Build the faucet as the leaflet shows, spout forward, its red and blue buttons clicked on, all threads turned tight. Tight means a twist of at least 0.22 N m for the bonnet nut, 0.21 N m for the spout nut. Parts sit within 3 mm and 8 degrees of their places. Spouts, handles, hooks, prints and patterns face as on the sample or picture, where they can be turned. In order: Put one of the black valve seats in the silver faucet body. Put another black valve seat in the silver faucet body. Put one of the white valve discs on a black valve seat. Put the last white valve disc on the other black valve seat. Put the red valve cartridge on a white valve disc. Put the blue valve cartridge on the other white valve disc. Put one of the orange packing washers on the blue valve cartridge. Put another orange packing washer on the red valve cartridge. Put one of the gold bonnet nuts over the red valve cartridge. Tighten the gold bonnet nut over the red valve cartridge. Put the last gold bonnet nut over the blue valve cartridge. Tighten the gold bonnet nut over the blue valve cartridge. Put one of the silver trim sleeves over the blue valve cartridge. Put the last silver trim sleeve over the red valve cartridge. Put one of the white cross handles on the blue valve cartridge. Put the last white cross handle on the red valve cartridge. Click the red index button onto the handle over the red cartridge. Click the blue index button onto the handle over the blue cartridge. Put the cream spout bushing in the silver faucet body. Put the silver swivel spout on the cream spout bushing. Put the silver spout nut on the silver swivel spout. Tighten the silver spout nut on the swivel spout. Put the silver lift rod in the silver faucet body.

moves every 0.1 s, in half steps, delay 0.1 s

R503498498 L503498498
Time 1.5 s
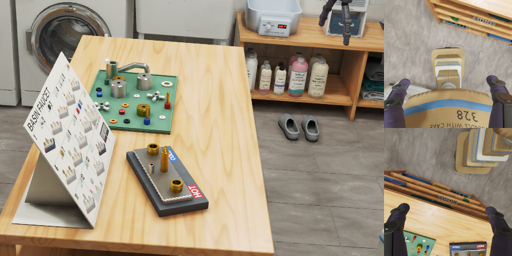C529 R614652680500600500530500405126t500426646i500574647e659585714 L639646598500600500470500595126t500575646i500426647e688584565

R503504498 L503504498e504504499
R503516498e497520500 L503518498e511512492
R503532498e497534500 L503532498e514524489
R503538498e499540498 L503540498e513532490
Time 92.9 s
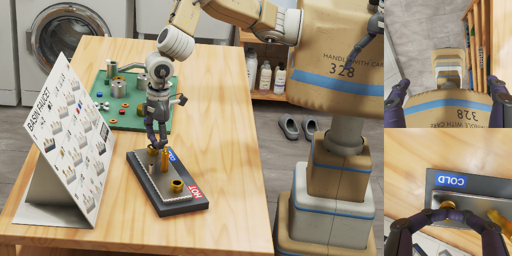C529 R495721620500600500547500412000t500492631i500506632e514627668 L633656627500600500401500512126t500575646i500426647e688591662

Rt500502498i500495497
hold
R501498502
R500498500
R497498500
R497498500
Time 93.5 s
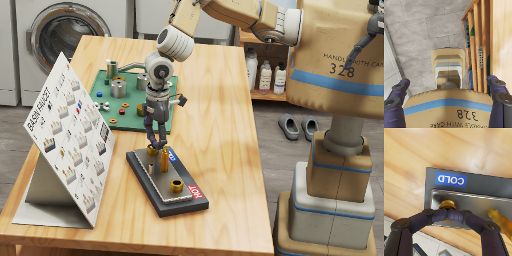C529 R494722620500600500547500412000t500492630i500505631e514628668 L633656627500600500401500512126t500575646i500426647e688591662

R497496500
R497496500t500501499
hold
R500496500i500497498
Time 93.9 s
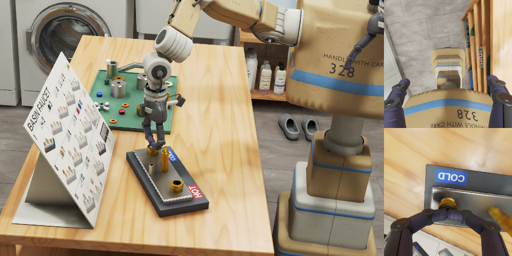C529 R493722619500600500547500412000t500492630i500505631e514628667 L633656627500600500401500512126t500575646i500426647e688591662

R499496498i500497498
R497496500
R498496501
R500496500t500501499
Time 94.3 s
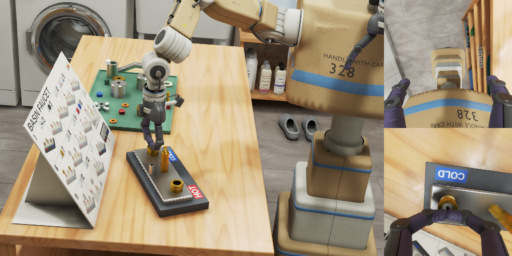C529 R492722619500600500547500412000t500492630i500505631e514628666 L633656627500600500401500512126t500575646i500426647e688591662

hold
R501496502
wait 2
R505478504498496501500t500501500i500498499
R506460505498490501500t500491507i500509507
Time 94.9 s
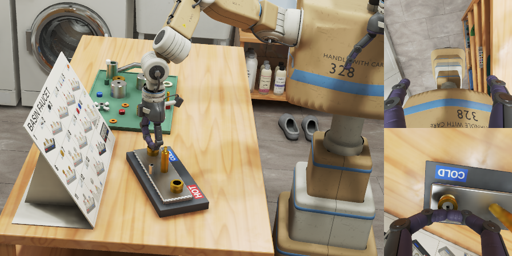C529 R492721619500600500547500412000t500491630i500505631e515627667 L633656627500600500401500512126t500575646i500426647e688591662

R510460507500478500500t500471515i500533515
R513472508500470500500t500455515i500551515
R516482508500464500500t500461508i500545509
R516490508501462502500
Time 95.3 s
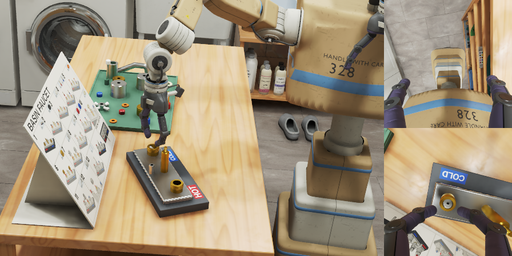C529 R494715620500600499562500422068t500456646i500541647e516623669 L633656627500600500401500512126t500575646i500426647e688591662

R516494508500462500500t500491499i500510499
R516494508500462500500
R516494511500462500500t500499500i500500499
R516494511500462500500
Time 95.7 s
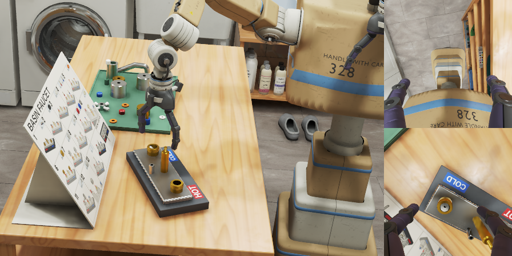C529 R497714621500600500582500443100t500442646i500558647e516620671 L633656627500600500401500512126t500575646i500426647e688591662

R516496508500462500500
R516496508500462500500
R516496508500462500500
R514498509500462500500
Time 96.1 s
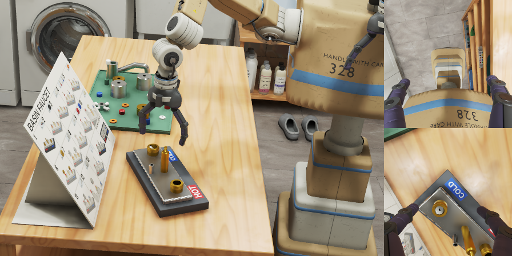C529 R500714623500600500596500472100t500441646i500558646e517618672 L633656627500600500401500512126t500575646i500426647e688591662

R514498509500462500500
R516496508500462500500
R516496508500462500500
R516498508500462500500
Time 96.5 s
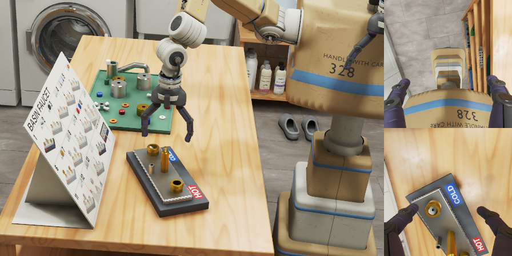C529 R502714624500600500600500497100t500441646i500558646e518616673 L633656627500600500401500512126t500575646i500426647e688591662

R516498508500462500500
R514498509500462500500
R514498509500464500500
R514498509500466500500
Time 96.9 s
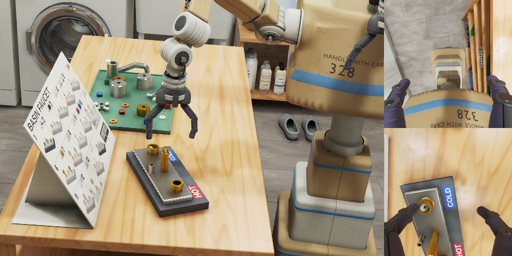C529 R505714625500600500596500528100t500441646i500558646e519615674 L633656627500600500401500512126t500575646i500426647e688591662

R513498508500472500500e495504504
R509498506500480500500e491510502
R505498504
hold
